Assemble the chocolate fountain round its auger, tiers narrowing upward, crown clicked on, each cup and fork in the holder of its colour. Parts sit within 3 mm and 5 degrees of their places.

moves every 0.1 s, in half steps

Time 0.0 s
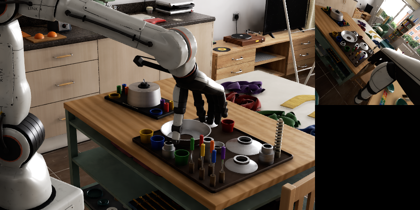C521 R525626538500600500556500583136t521485675i530648677m506649678r482650673l460647646e411537518

hold
B502502500
B507506500
B514513500
R499500504 B522520500
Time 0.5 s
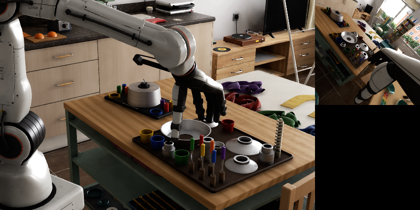C521 R524626543500600500556499583136t521484675i530648677m506649678r482650673l460647646e410537522

B529526500
B534531501
B539536501
B543539500
B547542500
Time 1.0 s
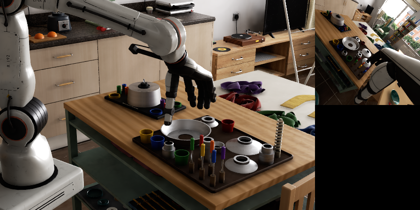C521 R520626570500600500556500583136t521484675i530648677m506649678r482650673l460647646e406537548

B550545500
B551546501
B550545501
B550545500
B547543500
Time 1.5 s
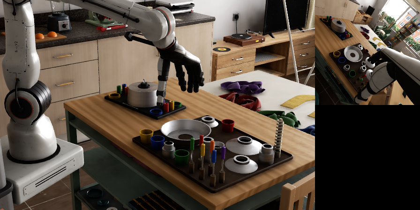C521 R514626608500600500556500583136t521484675i530648677m506649678r482650673l460647646e401537584

B545541501
B541538501
B536533500
B531528500
B524522500
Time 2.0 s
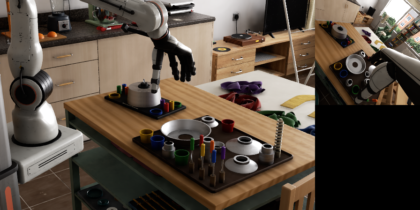C521 R510626635500600500556500583136t521484675i530648677m506649678r482650673l460647646e396537613

B518516500
B511510500
hold
hold
hold
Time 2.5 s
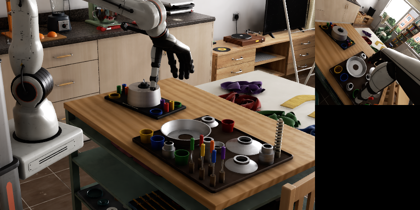C521 R509626640500600500556500583136t521484675i530648677m506649678r482650673l460647646e395537620

hold
hold
R500512514499494501500t500503501i500497501m500497500r500497500l500498501
R502524527494488503500t500508501i500492501m500491500r500491500l500494503
R505530535493486504500t500512501i500489501m500488500r500488500l500492504
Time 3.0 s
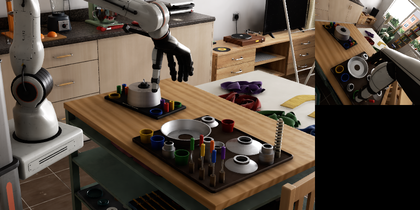C521 R509630643499600497551503586131t521490677i530642678m506643678r482643673l460643648e398537620

R505526535494484503500t500512500i500488500m500488500r500488500
R504528534494484503500t500511500i500490500m500488500r500488500
R502528532493484502500t500512500i500489500m500488500r500488500l501496502
R504528531493482502500t500514500i500489500m500488500r500488500
R504528534493482502500t500513500i500489500m500488500r500488500l500495502
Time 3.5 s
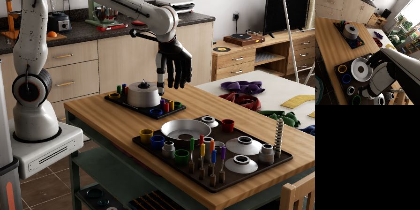C521 R511638652497599490536511593092t521510677i530624678m506624678r482624673l461636652e407538621

R504528534492482503500t500511500i500489500m500488500r500488500l500492503
R502526532492482503500t500510500i500489500m500488500r500488500l500493503
R502528532493480502500t500510500i500489500m500488500r500488500l500490502
R501528534493480502500t500509500i500488500m500488500r500488500l500487501
R501528534493482502500t500509500i500488500m500488500r500488500l500487500
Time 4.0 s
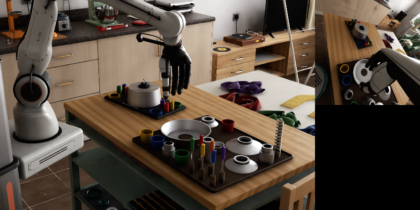C521 R512646661496598481518520596058t521526677i530606678m506604678r482605673l461619655e417540624

R502526532493482502500t500509500i500487500m500488500r500488500l500489500
R502528532492480500500t500509500i500487500m500488500r500488500l500488500
R502528532492480500500t500509500i500494500m500495500r500495500l500488500
R501528534492480500500t500510500i500495500m500495500r500496500l500488500
R502528532492480500500t500502499i500496499l500488500
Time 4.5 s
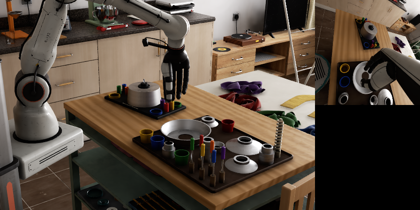C521 R513654670500596472500528596031t521540677i530592678m506592678r482592673l461600655e426543629

R501528534491480497500t501512497i500490498m500494499
R499528533491480497500t500502500i500499500m500499500l500498500
R501528531491480497500t500507499i500497499m500498499l500499500
R501528531493480499500t501514496i500494498m500497498
R499528533493480499500t500498501i500503500m500502500
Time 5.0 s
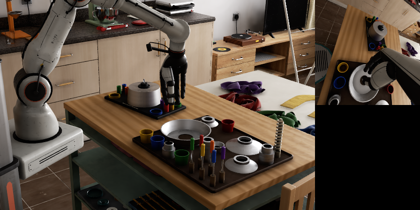C521 R514662678507593464482537591011t522552673i530583676m506587676r482591673l460594655e433548636

R499528533491482497500t499494502m500503501
R501528531491482497500i500507502
R501526531493480496500
R501526531493482496500
R499528530493482496500
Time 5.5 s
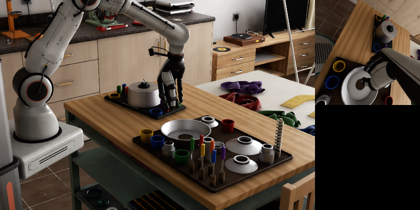C521 R515670687516589458468545583026t521543676i530590678m506590678r482591673l460594655e438552643

R499530530493482496500
R498530528494484497500
R498532526494484497500
R500532523496484496500
R498534517496484496500
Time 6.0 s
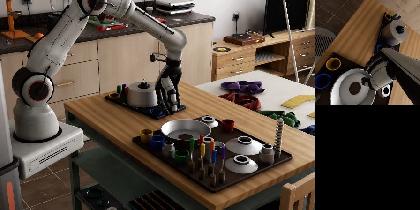C521 R516679694525586456457551574026t521543676i530590678m506590678r482591673l460594655e442558651

R497534511496486496500
R497520506
hold
hold
hold
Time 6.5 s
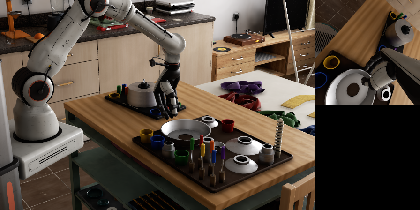C521 R516682695528585455454553571026t521543676i530590678m506590678r482591673l460594655e443560653

hold
R498498496
R498496496
hold
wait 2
R499512501
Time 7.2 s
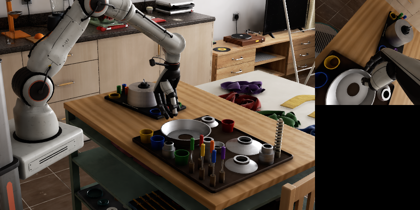C521 R516682695528585456454553572026t521543676i530590678m506590678r482591673l460594655e442559653

R500524506499500499500
R500534503
R500536500
R499532499
R499520499
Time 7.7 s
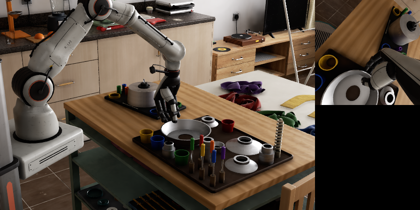C521 R517691696529584455455554571026t521543676i530590678m506590678r482591673l460594655e446563656

R497508500
hold
R499498499
hold
hold
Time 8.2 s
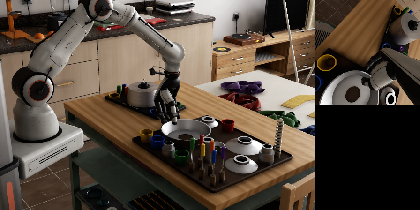C521 R516692696529585455454553571026t521543676i530590678m506590678r482591673l460594655e446563656

hold
hold
Rt500505500i500495500m500495500r500495500l500495500
hold
Rt500505500i500495500m500495500r500495500l501494500
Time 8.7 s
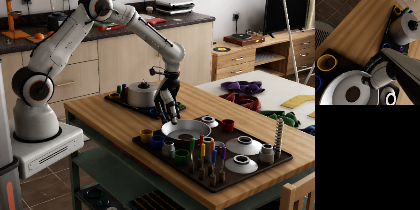C521 R516692696529585455454553571018t521547677i530586678m506586678r482587673l460590655e446563656

Rt500504500i500495500m500495500r500495500l501494500
Rt500504500i500495500m500495500r500495500l500495500
Rt500504500i500494500m500495500r500495500l500495500
Rt500504500i500494500m500495500r500494500l500495500
Rt500504500i500494500m500495500r500495500l500495500
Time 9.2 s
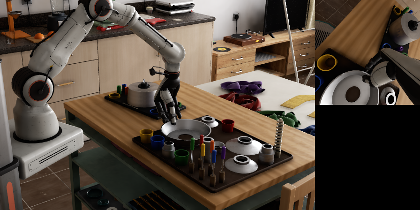C521 R516692696529585455454553571004t521553677i530578679m506579678r482579673l461581655e446563656

Rt500504500i500494500m500495500r500494500l500495500
Rt500504500i500499499m500495500
Rt500501500i500498499m500499500r500497500l500497500
Rt501511496i499492497m500498498r500495500l500495500
Rt502524490i499485495m500495496
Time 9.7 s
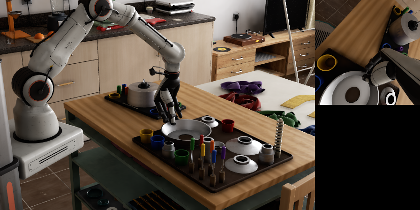C521 R516692696529585455454553571000t522556676i530575678m506575678r482572673l460575655e446563656

Rt504534485i498480492m501491495
Rr501494497
hold
Rr501494497
R499498499
hold
R499496499499500499500
R497494500494500494500
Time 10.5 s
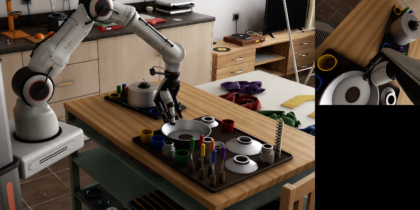C521 R516692696529584455454554571000t521557676i528575678m506574677r482571673l461573655e446564656

R496490502491500492500
R497488503489500492500
R497486503486500489500
R496484504480500486500
R493466507480498486500
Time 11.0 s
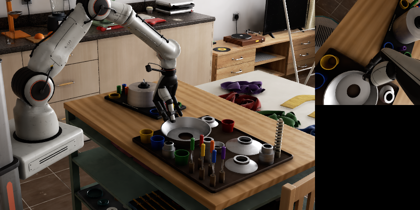C521 R516690696534577446458564565000t521556676i528575678m506574677r482570672l461573655e443564659

R490440513486496489500
R479424525491492492500
R460432550496488496500m500493497r500499499
R445450572497484497500
R440462583497482500500
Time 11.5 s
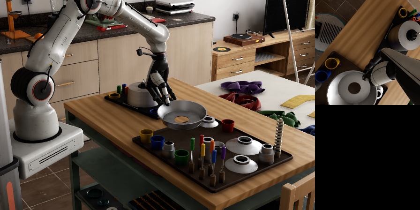C521 R509674707544570444457571556000t522556676i528575678m506574677r482569672l461573655e434559662

R440466583497480500500
R441466582499478499500
R440466581499478499500
R438466579499478499500
R441468579499478499500
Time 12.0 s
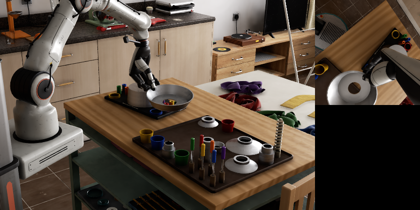C521 R493665730554570453447572545000t522556676i528575678m506574677r482569672l461573655e426559669

R441468579499478499500
R442468578499478499500
R442466580500478497500
R441466579500478497500
R442468578499478499500t503534485i500480491r501500500
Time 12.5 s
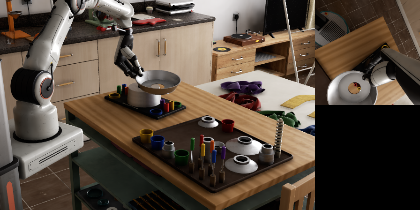C521 R478657753563570466439572533000t521556676i528575678m506574677r482569672l461573655e419563677

R442470580500478500500
R442478580501480499500
R444494576500480497500
R452524565500482497500i497482492m500493497
R467548546500486497500
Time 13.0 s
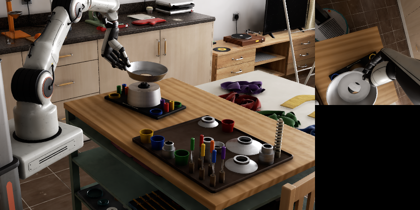C521 R463655776568570479433571521000t522556676i530575678m506574677r483570672l461573655e414574689

R486556520
R499544501i499480492
R503518494
hold
hold
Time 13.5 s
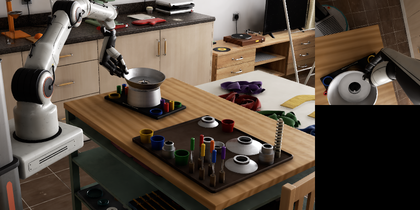C521 R461664779569570481433572519000t521556676i528575678m505574677r483570672l461573655e413578692

R501498496
R500498497500500497500
R500500500496500493500
R499502501491500489500
R496506502490500487500
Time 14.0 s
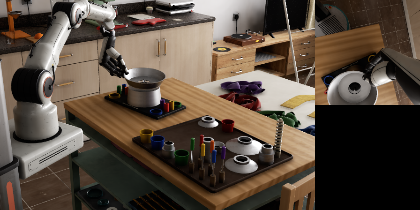C521 R461665779571567479435574516000t521556676i528575678m505574677r483570672l461573655e413580694

R497508503491500489500
R499514501493498490500t504534485i500479491r499500500
R499524499
R500524497498500496500
R501520496
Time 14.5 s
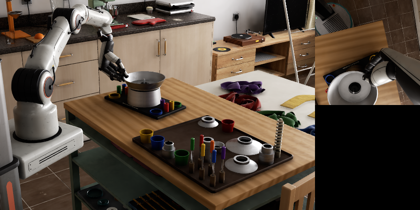C521 R461670780574562475439578512000t521556676i529575678m505575677r482570672l461573655e411586697

hold
R503502497
hold
hold
R501482496
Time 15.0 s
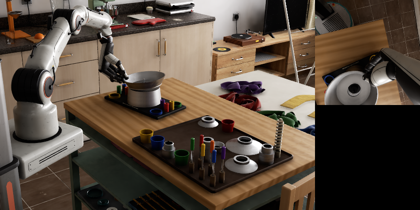C521 R461672780575562475439578512000t521556676i529575678m505574677r482570672l461573655e411587698

R501470496
R500474497
hold
hold
hold
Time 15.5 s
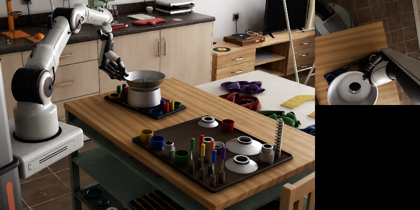C521 R461668780574562476439578512000t521556676i529575678m505575677r482571672l461573655e411585697

hold
hold
hold
R501494496
hold
hold
